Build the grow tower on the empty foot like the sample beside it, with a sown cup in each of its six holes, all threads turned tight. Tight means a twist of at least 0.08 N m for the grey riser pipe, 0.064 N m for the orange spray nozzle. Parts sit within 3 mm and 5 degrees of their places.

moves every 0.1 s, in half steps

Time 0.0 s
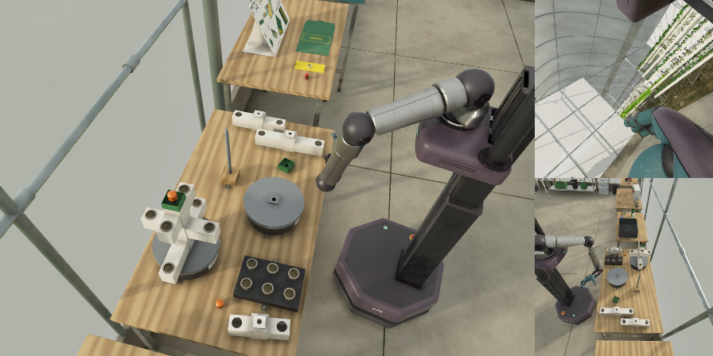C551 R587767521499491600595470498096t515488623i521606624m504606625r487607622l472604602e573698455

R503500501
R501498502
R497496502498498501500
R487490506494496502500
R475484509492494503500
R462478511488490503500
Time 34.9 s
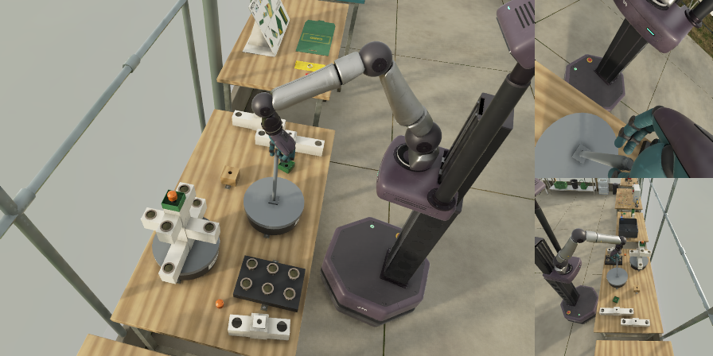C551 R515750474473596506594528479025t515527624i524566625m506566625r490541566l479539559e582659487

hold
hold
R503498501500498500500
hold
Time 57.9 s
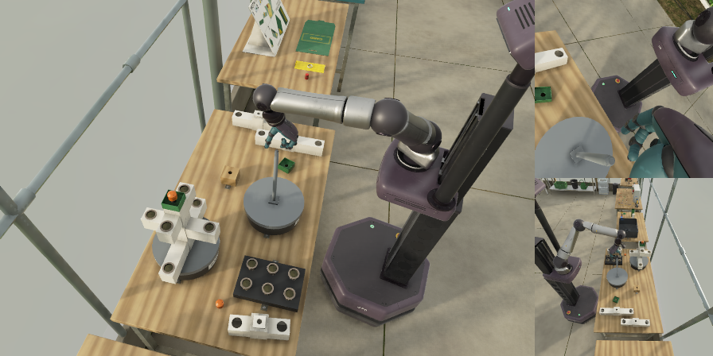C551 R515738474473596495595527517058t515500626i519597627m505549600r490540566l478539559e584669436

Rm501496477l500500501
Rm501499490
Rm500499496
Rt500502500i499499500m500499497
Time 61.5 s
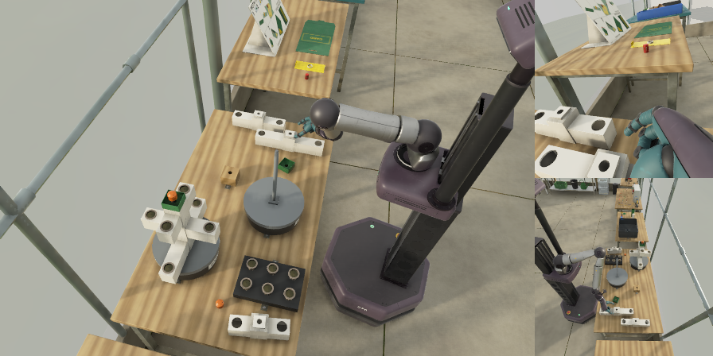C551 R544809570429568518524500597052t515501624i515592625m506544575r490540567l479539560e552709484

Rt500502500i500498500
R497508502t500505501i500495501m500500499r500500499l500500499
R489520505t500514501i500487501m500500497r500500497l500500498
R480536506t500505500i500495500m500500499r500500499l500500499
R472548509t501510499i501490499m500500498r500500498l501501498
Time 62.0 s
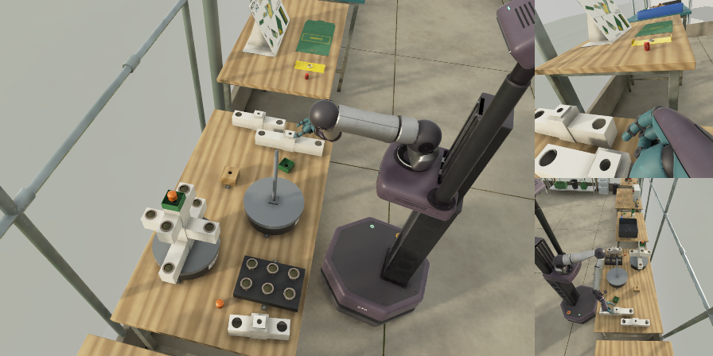C551 R542812571429568518524500597037t515511625i515582626m506544573r490540565l478539559e552711484

R471552507t500495499i500506499m500500502r500500501l501500501
R476546507e494550499
R483534504r500500502
Rl500500501
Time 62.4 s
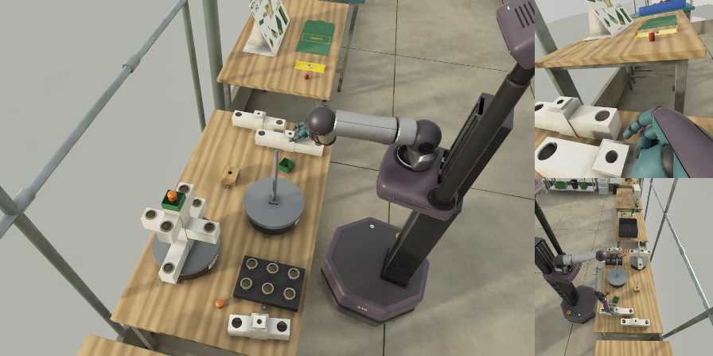C551 R538819572429568518524500597044t515507624i515587625m506544575r490540566l479539559e551718484

R497508502
hold
hold
hold
Rt500506500i500493500
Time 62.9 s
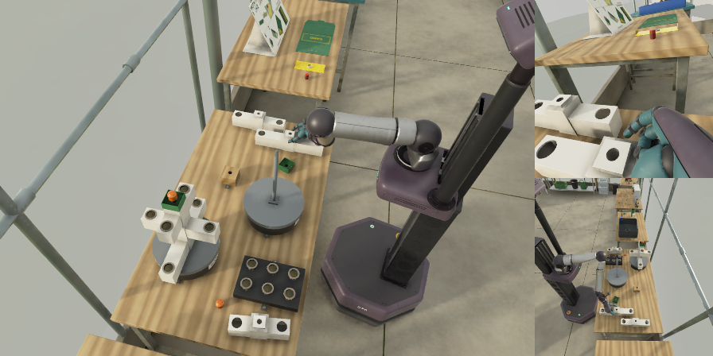C551 R537821572429568518524500597045t515506624i515588625m506544575r490540566l479539560e551719484

R502500499
Rt500506500i500494500
Rt500500501i500495500
Rt500500501i500499500
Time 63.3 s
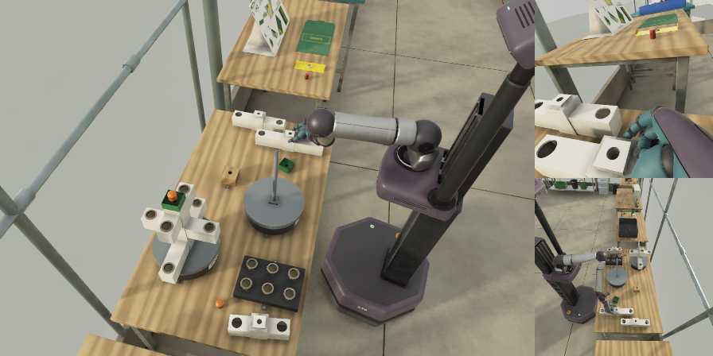C551 R537821572429568518524500597037t515510624i515581625m506544575r490540566l479539560e551719484

Rt500507500i500493500m500500499r500500499l500500499
Rt500515498i501488499m500500497r500500497l500500497
Rt501519498i502483498l501500497
Rm500500497r500500497
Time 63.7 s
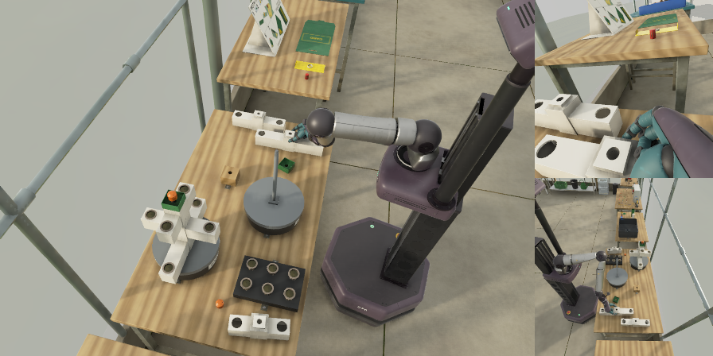C551 R537821572429568518524500597035t515512624i515580625m506544572r490540564l479539557e551719484

Rt501518497i501482497m500500497r500500497l501501497
Rm500500497r500500497
R500498500m500500497r500500497l500500498
Rm500500497r500500497l500500498
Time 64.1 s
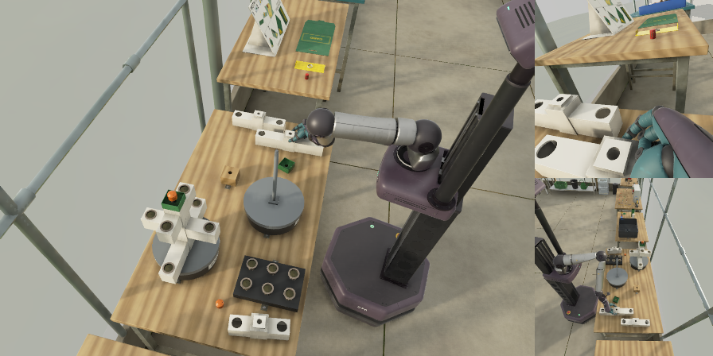C551 R537821572429568518524500597035t515512624i514579625m506544568r490540560l479540554e551719484

hold
Rt502519498m500500497r500501498l500501498
hold
Rm500500497r500501498
hold
Rm500501498r499501499l500501499
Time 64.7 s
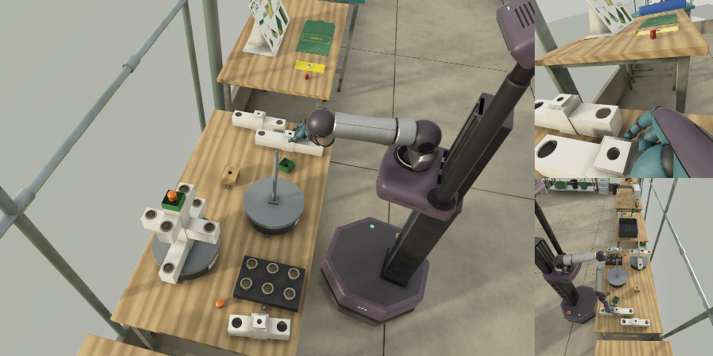C551 R537821572429568518524500597035t515512624i514579625m506544563r490541557l478541552e551719484

hold
R502488499
R499466496r500502499
R493434490500498500500
R482400481501494502500e513406477
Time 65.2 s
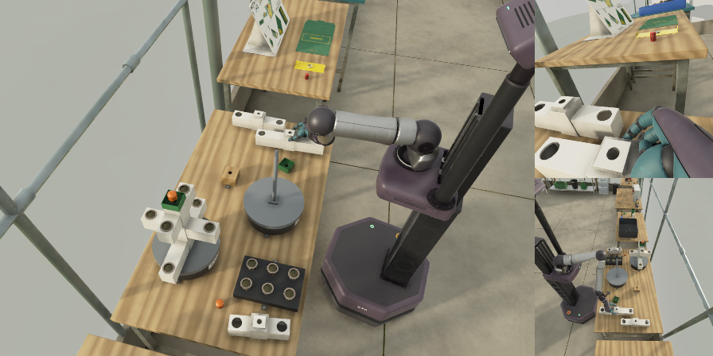C551 R537817571429568518524500597035t515512624i514579625m506545562r490543556l478542551e551715483

R472376473500490500500e522384464
R462364468500488500500e533370463
R458360466500484500500e544364466
R456360462500482500500e556362472
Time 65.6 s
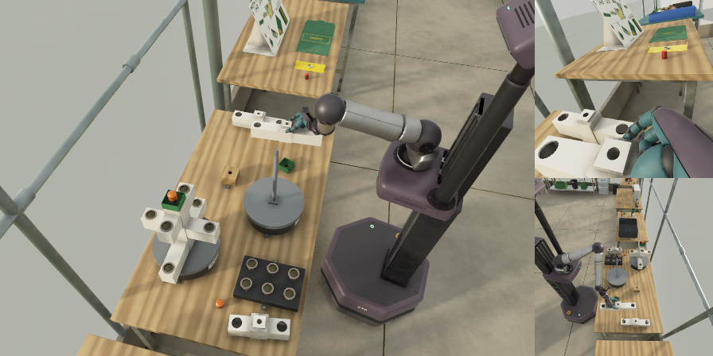C551 R531798567429569514519500598035t515512624i514579625m506545562r490543556l478542551e555697478

R456360460500478500500e565364476
R456362455500474500500e576366481
R457364450501470502500
R459366446499468503500
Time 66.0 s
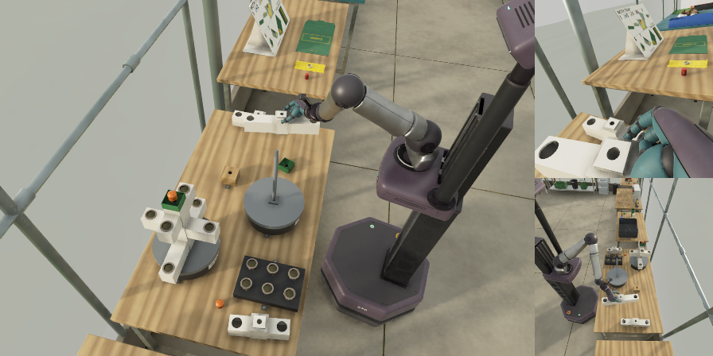C551 R524777559427569505506500600035t515512624i514579625m506545562r490543556l478542551e566676474

R462368439498466501500
R463370433498462501500t501518498i503482498
R466374427500458500500e626396509
R469376422501456502500
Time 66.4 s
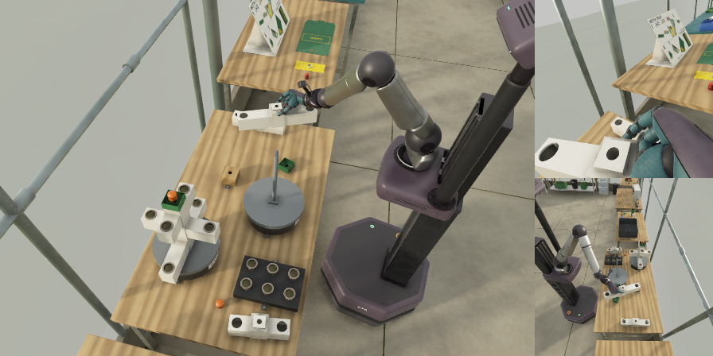C551 R518757549428568490487500599035t514512624i515579625m506545562r490543556l478542551e584657475

R472382415501452502500
R475386408500450500500
R478394406500448500500
R483400403500448500500
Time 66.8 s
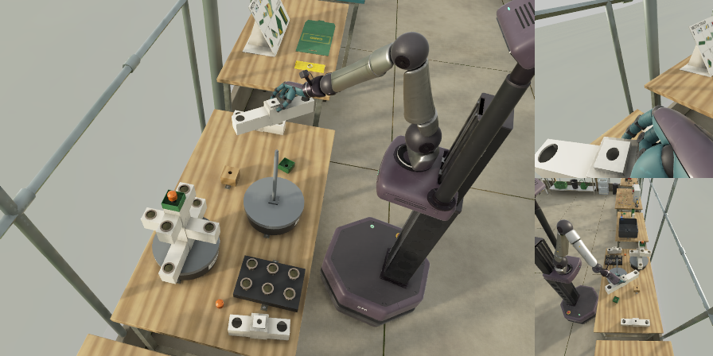C551 R513740534432568472462500593035t514512624i515579626m506545562r490543556l478542551e604645478

R487410401501448502500
R490418398501448502500
R492428397500446500500
R496436397500446500500
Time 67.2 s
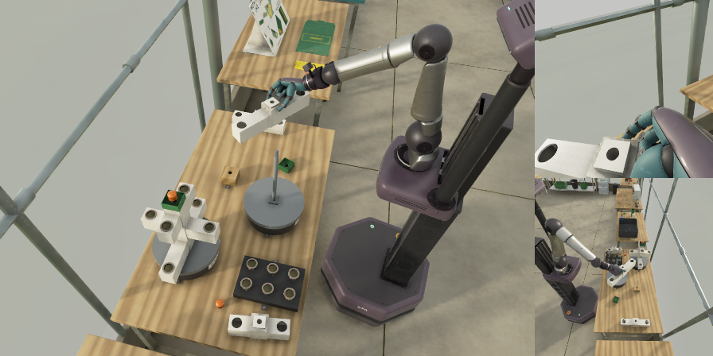C551 R511727518442568455439500579035t514512624i515579626m506545562r490543556l478542551e617641479

R499444395499446498500
R504452394500446500500t503519498i501482497
R504458391500446500500
R506466390500448500500
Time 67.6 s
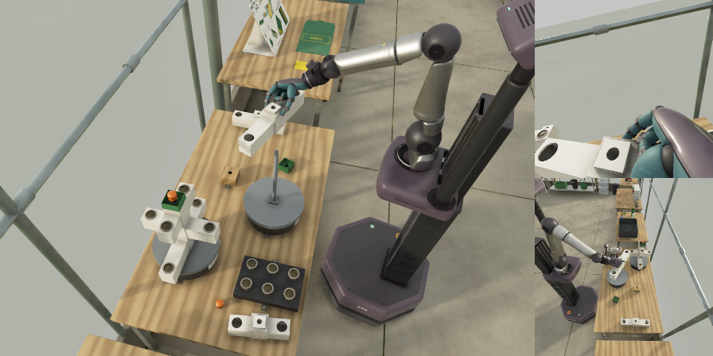C551 R511719501457568441419500559035t514512624i515579625m506545562r490543556l478542551e621640478

R507476387500448500500
R508488386500448500500
R509504398500454500500
R508520415500462500500
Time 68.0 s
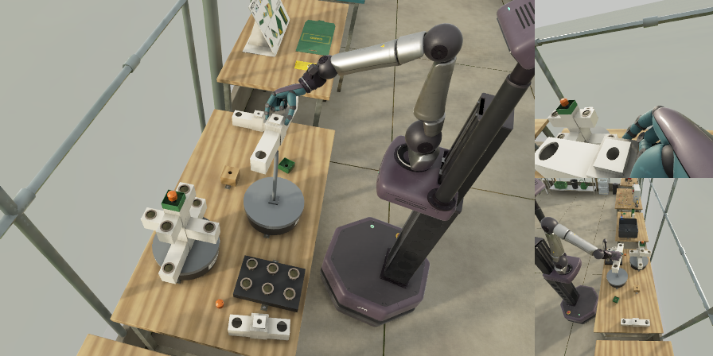C551 R513717484475569432406500534035t515512624i514579625m506545562r490543556l478542551e621640478

R507524442498476501500
R506518469
hold
R503502498500498500500
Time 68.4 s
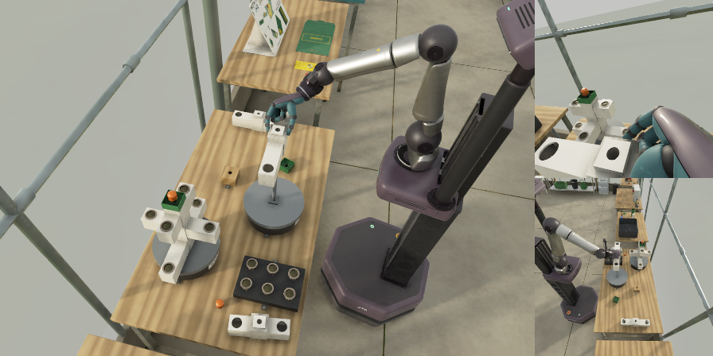C551 R513720476482568429403500524035t515512624i514579625m506545562r490543556l478542551e619641478

hold
hold
hold
R503510505495502503500
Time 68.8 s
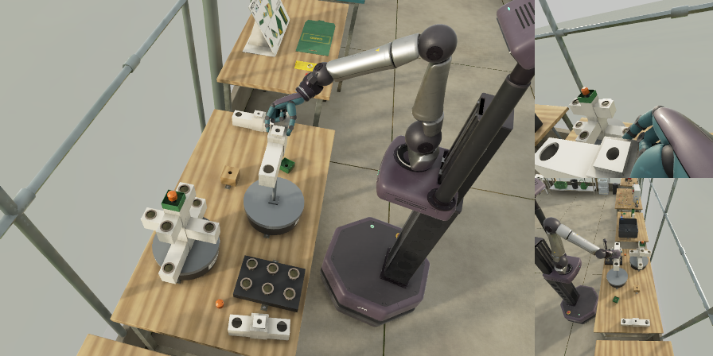C551 R513721476483568429403500524035t515512624i514579625m506545562r490543556l478542551e618641478

R504524507492502503500
R506538508492502503500e466508503
R503548505
R504568502
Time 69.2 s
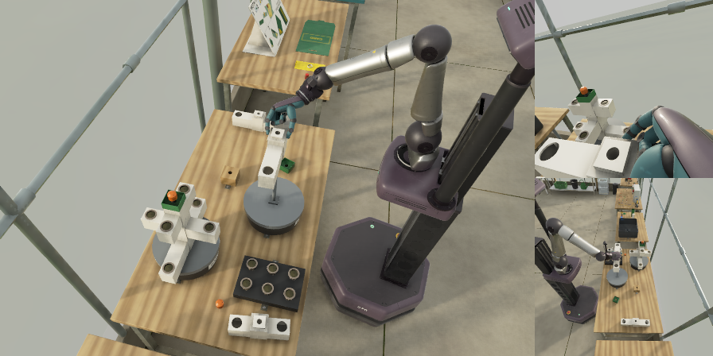C551 R513725477481566427403500525035t515512624i514579625m506545562r490543556l478542551e614642478

R504590499
R504614502
R504628502
R504638502
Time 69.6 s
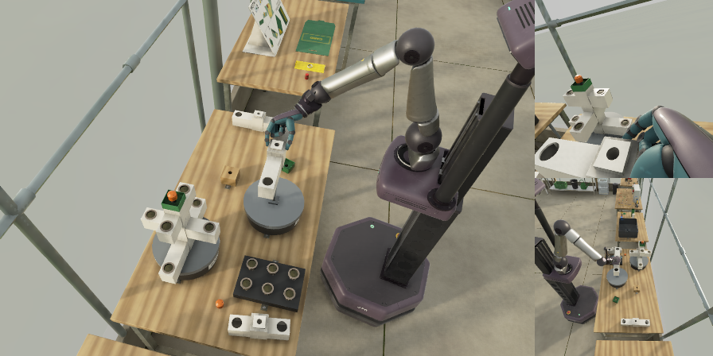C551 R513741477481566427403500525035t515512624i514579625m506545562r490543556l478542551e603646481

R504640502
R506642501
R506642501e388582527
R504642499
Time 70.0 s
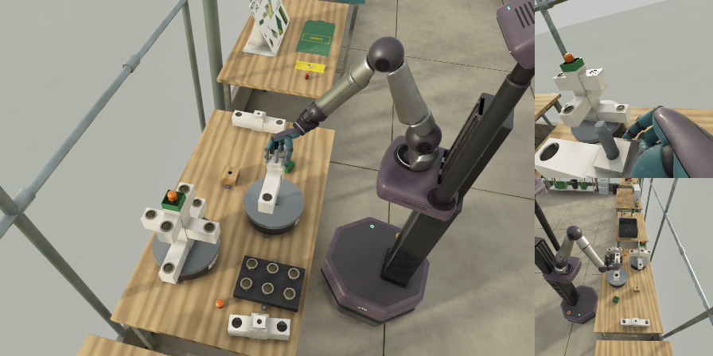C551 R514763477481565427403500525035t515512624i514579625m506545562r490543556l478542551e586656486

R504642502
R504640502
R504634502
R504610502
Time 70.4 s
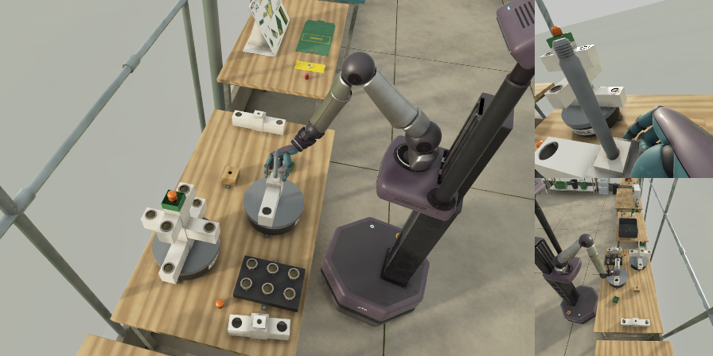C551 R513785477481565427403500525035t515512624i514579625m506545562r490543556l478542551e571671490

R503584501
R503556501e466554506
R504538499
R503522501
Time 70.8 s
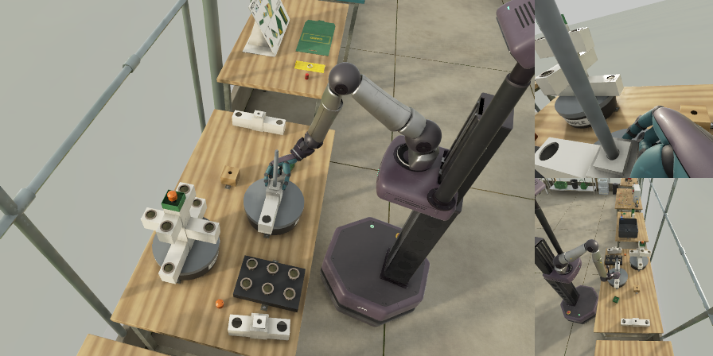C551 R514797477481566427403499525035t515512624i514579625m506545562r490543556l478542551e564681492

hold
hold
R503500501
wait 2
Rt501509499i501491499
R503498501t499500500i499500500
Rt500498500i500502500
Rt500496500i500504500
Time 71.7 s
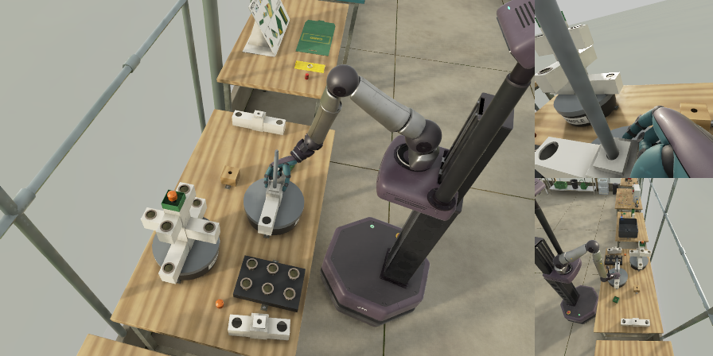C551 R514798477481566427403499525038t515510624i514581625m506545562r490543556l478542551e563682492

Rt500491500i500510500m500499503r500499502l500499501
Rt500490500i500512500m500499507r500496503l501497503
Rt500494500i500507500m500498507r500499505l501498505
Rm500500506r500499504
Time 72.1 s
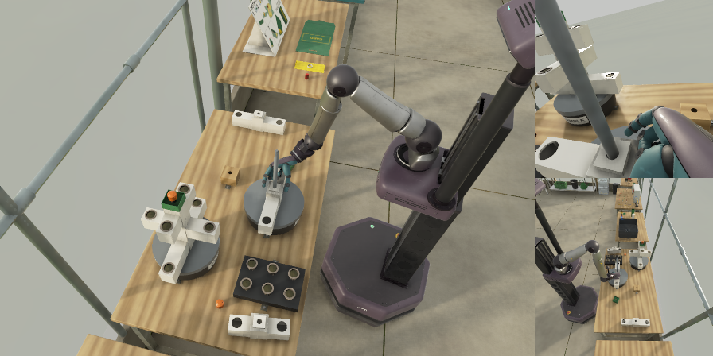C551 R514798477481566427403500525052t515501625i514593626m506543569r490540559l479539554e563682492

R502496503m500500505r500501505l500500502
R508486519t500501500i501500500l500500502
R513472537502500499500m500500502r500500503
R516458557504500499500m500500501r500500502l500500502
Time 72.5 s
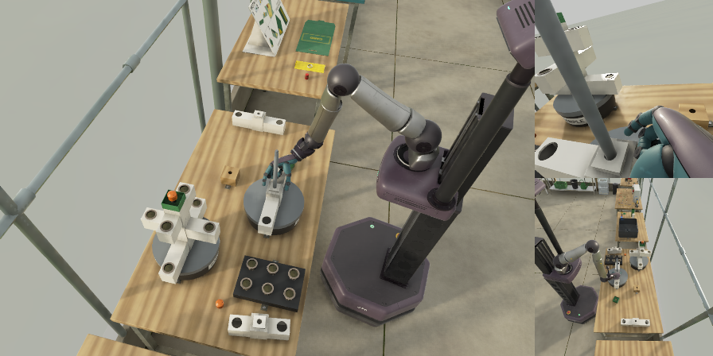C551 R514797479481566427403500525052t515501624i515592626m506543573r490541564l478539557e564681493

R519450572506502498500
R521450589505510497500r500499501l501500502
R521456604503522498500r500499501
R521468614502534499500e528478527
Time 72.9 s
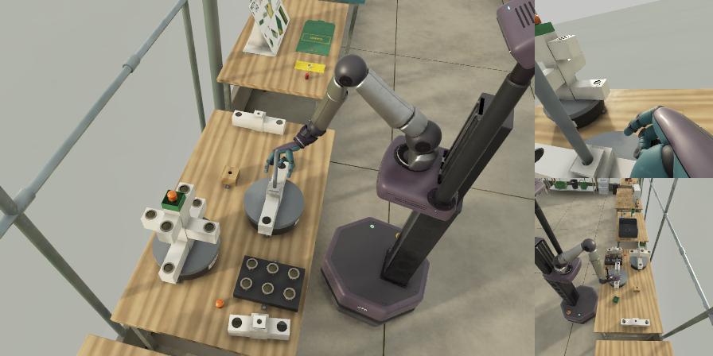C551 R517790491479568430404500529052t515501624i515592626m506543574r490540566l479539559e570675496

R517484616500544500500
R515498613498548501500
R512510608498552501500
R508518603498552501500
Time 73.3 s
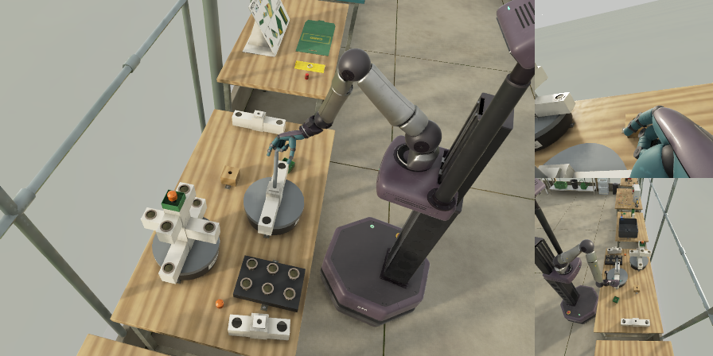C551 R518788509463568437414500551052t515501624i515592626m506543574r490540566l479539560e572674501

R506524599500552500500
R502528597500552500500e487528516
R500530597500554500500
R498532598500554500500
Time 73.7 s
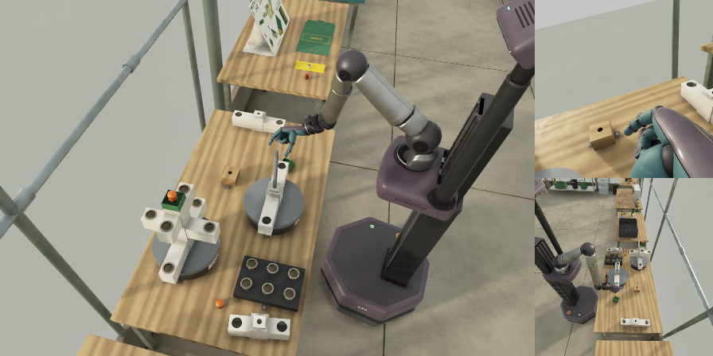C551 R518792525447567449431500572052t515501624i515592626m506543574r490540566l479539560e571677504

R496532599501554502500
R495534600501552502500
R494534603501552502500
R492534607500552500500e476544507
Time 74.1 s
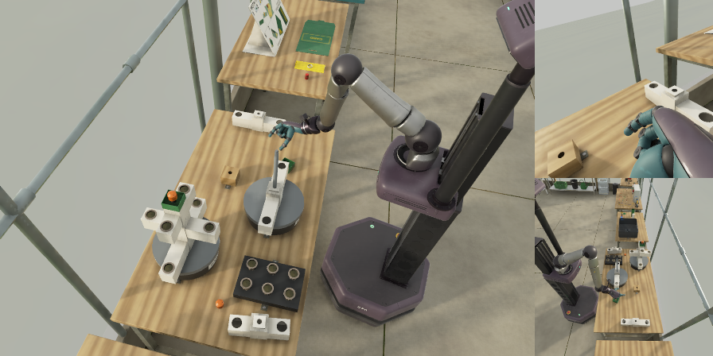C551 R516798541434567466454500589052t515501624i515592626m506543574r490540566l479539560e568683507

R491534609500554500500
R487534614500554500500
R485532621501554502500
R483530629501552502500
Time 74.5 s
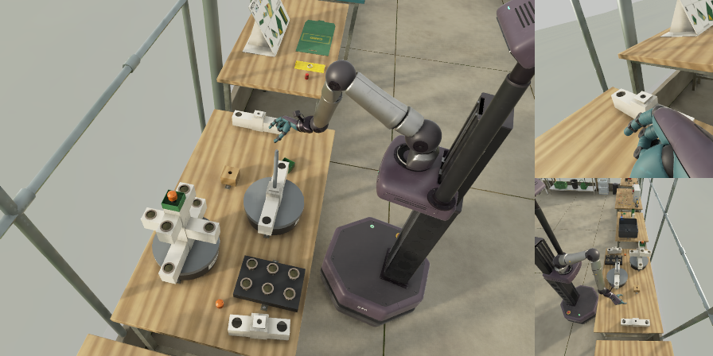C551 R514803559427567485480500598052t515501624i515592626m506543574r490540566l479539560e565690508

R482528635500552500500
R480524639500550500500e476564504
R478520640500546500500e476570504
R476514641502542499500
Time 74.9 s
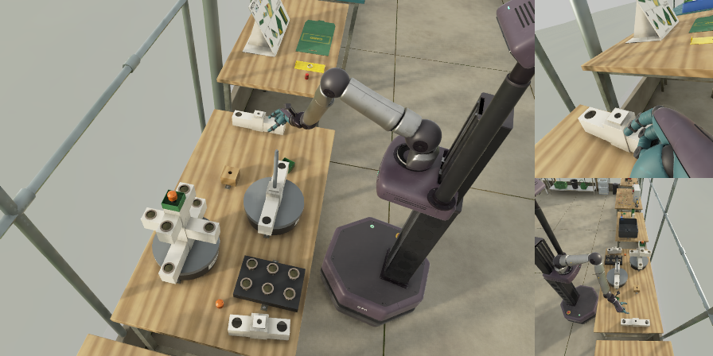C551 R510807581426567505507500600052t515501624i515592626m506543574r490540566l479539560e562699510

R476510641502536499500
R480506624502528499500
R483504600500520500500
R489502563500512500500
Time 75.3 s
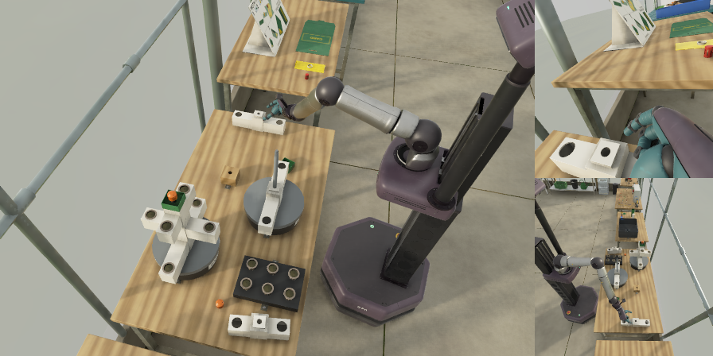C551 R507809601428567517523500597052t515501624i515592626m506543574r490540566l479539560e560709512

R493500533
hold
hold
hold
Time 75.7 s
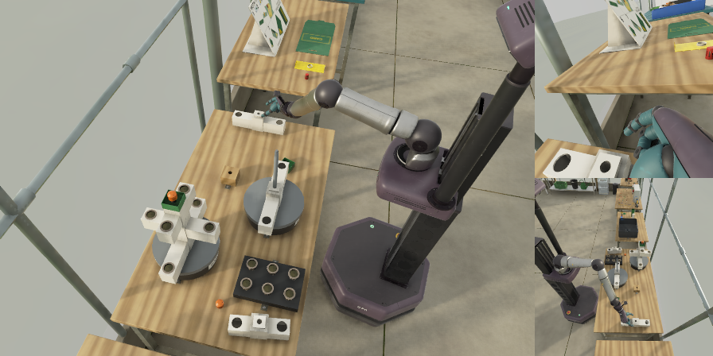C551 R506809606428567519526500597052t515501624i515592626m506543574r490540566l479539560e560712513

hold
R495510503t500502500i500498500
R486526504t500508501i500493501m500500499r500500499l500500499
R478542507500502500500t500502500i500498500m500501500r499500500l499500500
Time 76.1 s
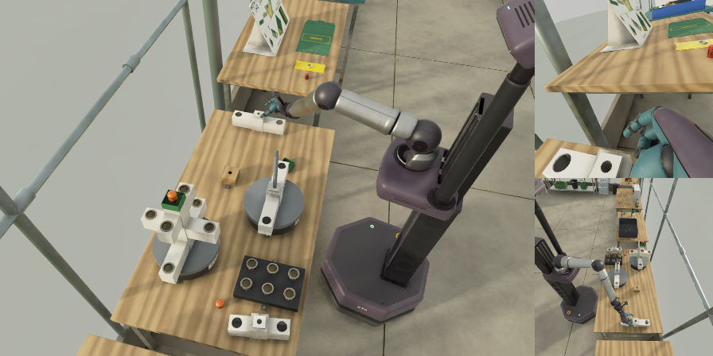C551 R505811606428567519526500597045t515506625i515588626m506543573r490540566l479539559e559714513

R473552506t500508500i500493500m500500499r500500498l500500499
R473548506t500500499i500500499m500500501r500500501l500500501
R479540504t500508500i500492500m500500499r500501499l501500499
R487526502t500497500i500503500m500500501r500500501l500500501
